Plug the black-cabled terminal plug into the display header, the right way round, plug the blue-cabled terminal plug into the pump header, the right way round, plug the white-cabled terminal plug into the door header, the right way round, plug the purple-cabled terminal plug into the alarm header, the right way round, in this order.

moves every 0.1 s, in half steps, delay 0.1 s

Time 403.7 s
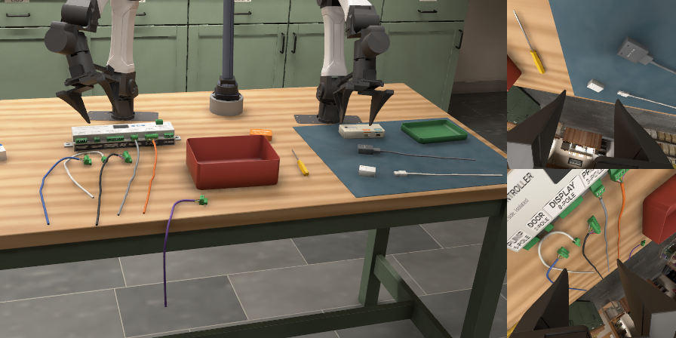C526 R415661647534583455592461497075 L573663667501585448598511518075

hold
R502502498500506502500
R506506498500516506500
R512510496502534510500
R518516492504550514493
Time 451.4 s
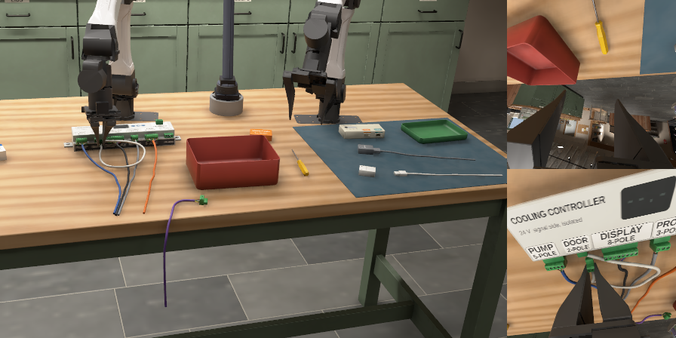C526 R412681651504598481596501527009 L538654646483574435598504478075

R494502498
R492500496
R492500498
R494500502
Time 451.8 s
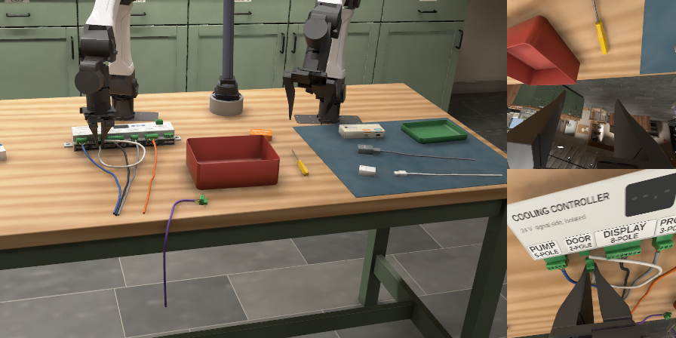C526 R411681651506598483596499527009 L538654646483574435598504478075

hold
hold
hold
R498498500498498498500
R494498498496498498500
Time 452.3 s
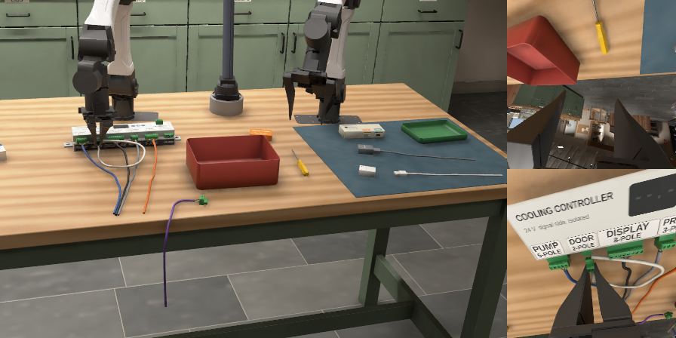C526 R410681651506598482596499528009 L538654646483574435598504478075

R492498500
R492498504498498500500
R494498506
R498498508
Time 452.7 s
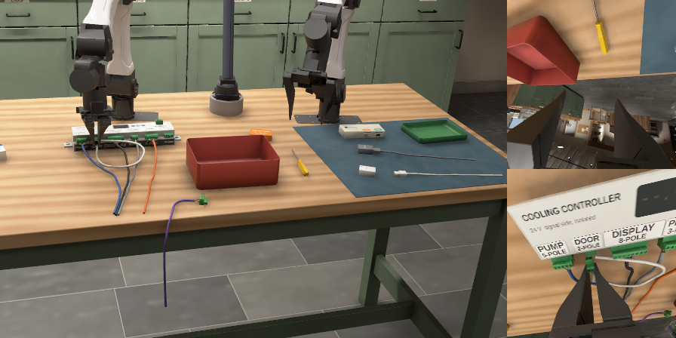C526 R409681651507598481596499529009 L538654646483574435598504478075

R504500508
R510500506
R514500506
R518498506
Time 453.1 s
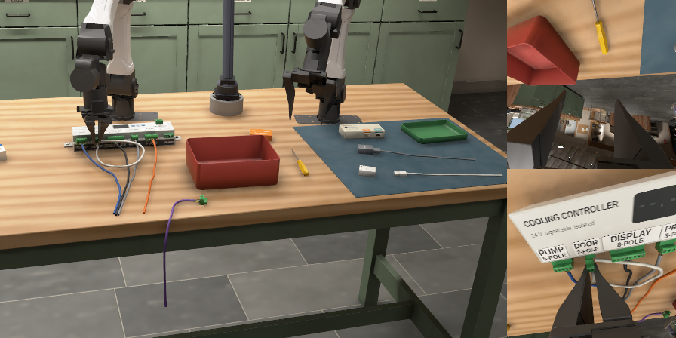C526 R410681652506598481596499529009 L538654646483574435598504478075

R518498506
R518500504
R514500504
hold
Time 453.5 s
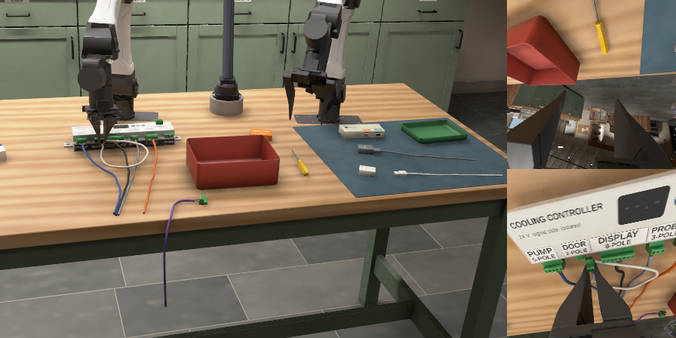C526 R413681653506598481596499529009 L538654646483574435598504478075

R500500500
R494502496
R488502494
R486502492
